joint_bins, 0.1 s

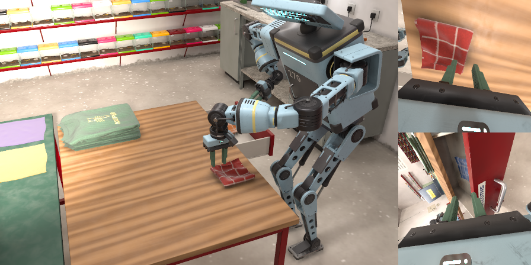R joints 0 89 -79 134 -92 -69 45, 169 -331 794, 85 27 -45, -46 -4 -89, 31. L joints 106 29 -88 69 83 -84 -49, 615 217 860, 0 0 -100, 100 3 0, 36. Torso joints 419. Base. Camera 1106 1312 1693, -30 -81 -50, -93 36 -2

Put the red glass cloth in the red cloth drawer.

125 117 126 123 128 123 119 72 128 128 128 128 128 128 128 84 128 128 128 128
